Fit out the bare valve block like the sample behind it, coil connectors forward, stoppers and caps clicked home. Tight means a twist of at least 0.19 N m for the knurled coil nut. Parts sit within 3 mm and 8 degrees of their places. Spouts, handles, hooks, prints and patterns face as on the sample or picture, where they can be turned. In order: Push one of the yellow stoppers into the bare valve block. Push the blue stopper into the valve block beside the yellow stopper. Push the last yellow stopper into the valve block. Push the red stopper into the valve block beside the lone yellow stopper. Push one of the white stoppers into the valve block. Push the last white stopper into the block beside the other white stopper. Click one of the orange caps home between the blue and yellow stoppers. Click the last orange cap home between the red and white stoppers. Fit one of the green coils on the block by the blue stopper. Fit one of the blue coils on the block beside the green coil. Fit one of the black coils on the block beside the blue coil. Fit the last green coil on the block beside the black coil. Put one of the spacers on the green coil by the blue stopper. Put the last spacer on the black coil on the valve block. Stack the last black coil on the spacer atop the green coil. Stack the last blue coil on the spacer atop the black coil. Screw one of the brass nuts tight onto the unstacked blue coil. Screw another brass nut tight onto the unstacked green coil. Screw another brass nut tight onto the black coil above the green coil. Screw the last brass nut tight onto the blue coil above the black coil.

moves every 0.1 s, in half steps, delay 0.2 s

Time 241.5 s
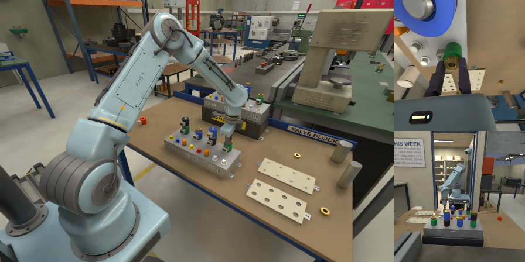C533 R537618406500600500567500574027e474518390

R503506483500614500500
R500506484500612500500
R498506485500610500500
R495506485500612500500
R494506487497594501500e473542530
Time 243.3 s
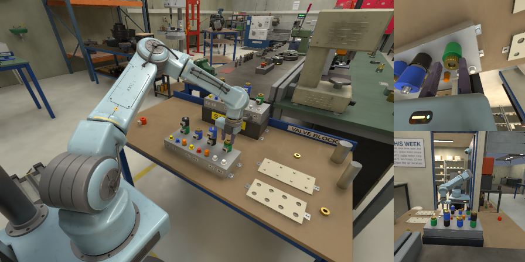C533 R537618401500600501573500431035e463532402

R505502503497448501500
R509504505497410501500
R508502510500392500500
R503500514502390501500
R500500516500390500500
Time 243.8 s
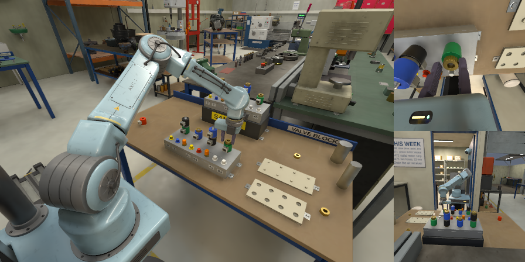C533 R539619402500600499596500472035e468526397

R498500515500390500500
R494498515500390500500
R491498511500390500500
R488500509500390500500
R486500508500390500500
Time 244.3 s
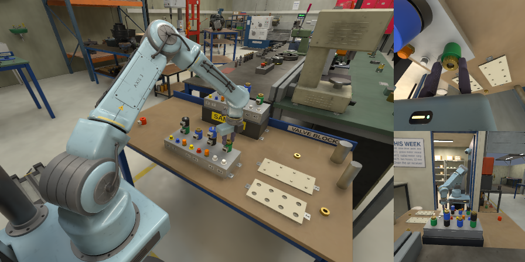C533 R538619405500600500580500560035e474519390

R485500505500390500500e519478472
R485500502500388500500
R485500498500390500500
R487498495500390500500
R488498493500392500500
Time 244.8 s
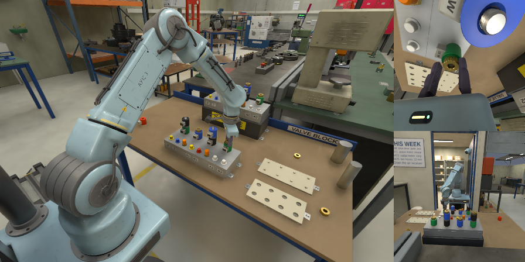C533 R534619407500600500477500597035e482511380

R489500491500390500500
R489500487500388500500
R493500484500390500500
R498500485500390500500
R499500486500390500500
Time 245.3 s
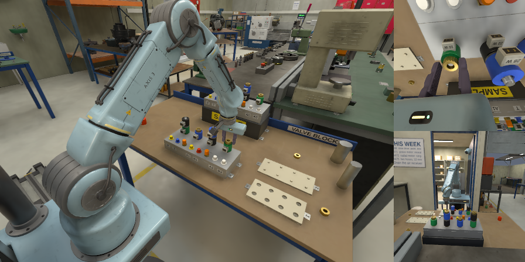C533 R531619404500600500404500530035e490506369

R504500486501390498500
R506500485501390498500e530498465
R510500487500390500500e531502467
R511498490500390500500
R514498492500390500500
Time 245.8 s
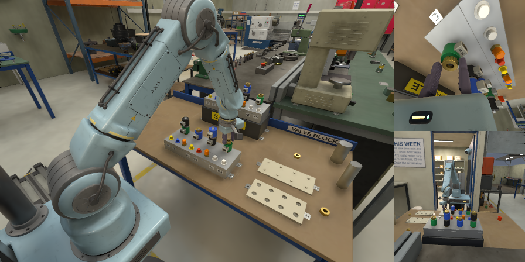C533 R532619401501600500419500441035e497505361

R515500495500390500500
R515502502500388500500
R511500504500400500465
R507500504500440500500
R502500501500480500500
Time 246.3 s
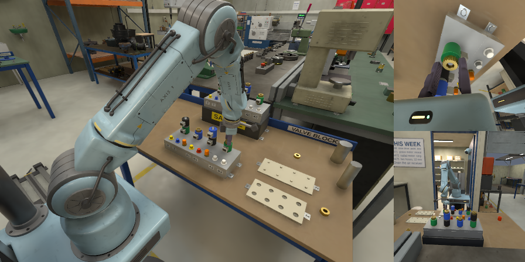C533 R535619399500600500510500401035e506508352

hold
hold
hold
R498500499500512500500
R494500499499552502500
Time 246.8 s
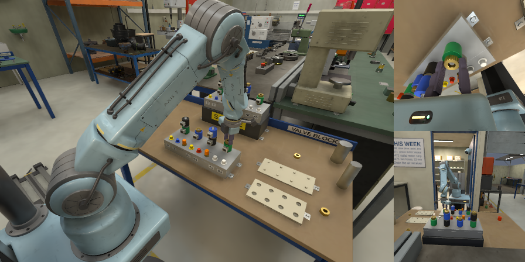C533 R536619400501600500537500407027e508509350

R489500498499592502500
R488502500500610500500
R487502502500612500500
R490502506500612500500e460492539
R490502508500614500500
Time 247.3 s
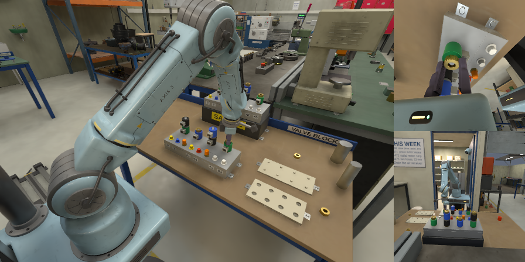C533 R534619400500600500470500405027e502507356

R492502509500614500500
R494502510500612500500
R498502511499612502500
R500502512499612502500
R503502511499612502500
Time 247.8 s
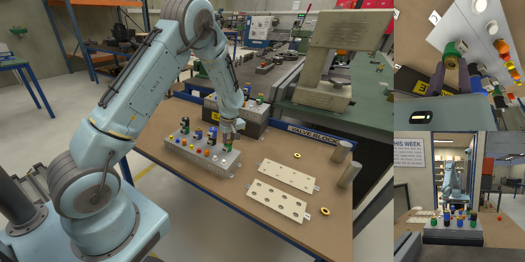C533 R532619402500600500405500469027e494506364

R504502509499614502500
R507502509499614502500
R509504505499614502500
R510504503499610502500e471520541
R511504502499612502500e471522541
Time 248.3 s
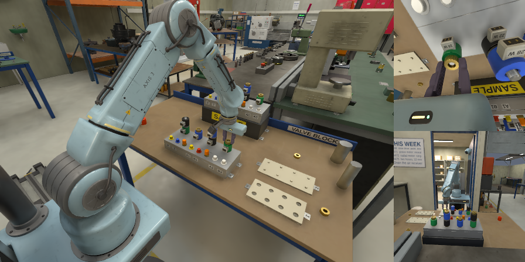C533 R533619406501600500434500575027e484509376

R513504498499614502500e475524538
R512504496501610503500e476526537
R511504493500612500500e475528534
R511504490500614500500e476528532
R509504489500612500500e475530534
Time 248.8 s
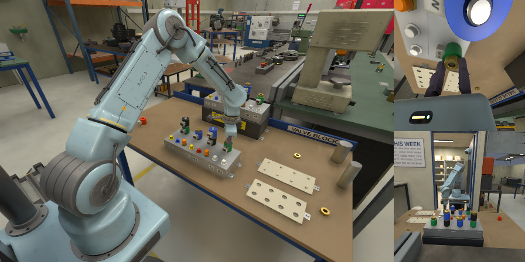C533 R536618406500600500532500595027e477515387

R505504487500612500500
R504504486500612500500
R502504485500608500500
R499504486500594500500
R497504489500578500500
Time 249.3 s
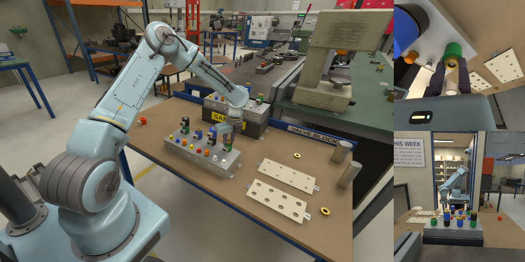C533 R538618404500600500596500528027e471522394

R498504492500558500500
R499504495500542500500
R499504497499526502500
R499504497499514502500
R501504498500506500500
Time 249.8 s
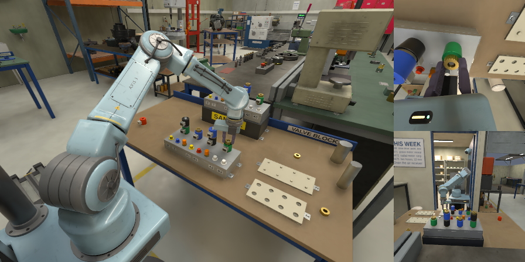C533 R538618402500600500594500465027e467527398

hold
hold
R500500500500500500500
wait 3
R500500500500500500510
R500500500500500500509
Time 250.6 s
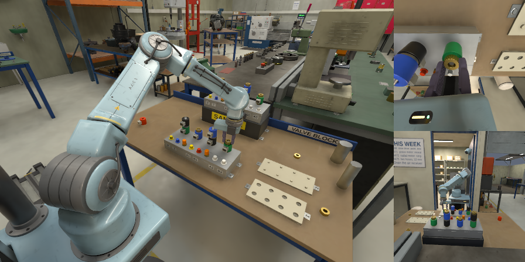C533 R538618402500600500591500459027e467528399

hold
hold
R500498500
R503486499
R508472498497498501500
R529462499495478501500
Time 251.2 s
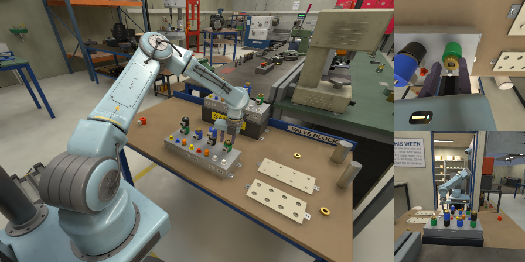C533 R538618402500600500591500459036e467528399

R552460503491452504500
R578472507486426503500
R597490509481408500500
R610512510480398495500
R615528510481394493500
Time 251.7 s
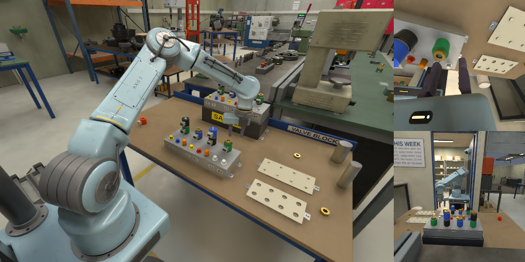C533 R549610402499600493600500492036e475525394

R618538512481390489500
R619544515484390484500
R617546519491392480500
R614546519493394480500
R610546519497396477500
